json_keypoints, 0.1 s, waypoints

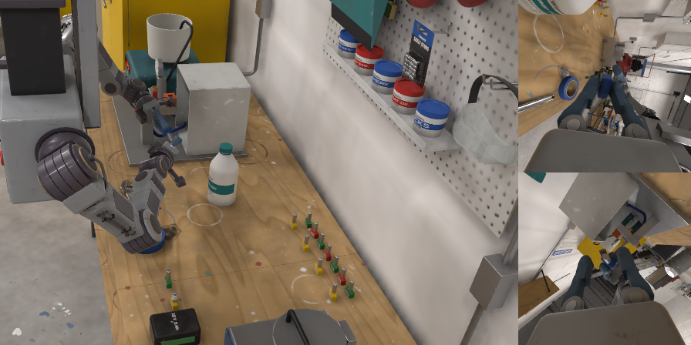R 348 241 214, 47 87 -17, -53 12 -84, 36. L 341 315 231, 38 -88 -29, -11 -36 93, 12. Camera 16 -1242 1176, 32 76 -56, 94 -31 11
{"right": {"points": [292.0, 137.3, 234.7, 362.9, 237.9, 237.1, 333.2, 244.7, 190.5]}, "left": {"points": [295.2, 419.9, 265.7, 339.2, 308.9, 245.7, 342.6, 320.4, 215.6]}}

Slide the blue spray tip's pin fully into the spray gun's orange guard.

{"right": {"points": [281.1, 104.4, 237.7, 351.8, 205.3, 239.7, 322.0, 211.7, 193.1]}, "left": {"points": [315.3, 495.4, 330.6, 357.7, 402.5, 266.8, 358.8, 415.6, 251.7]}}
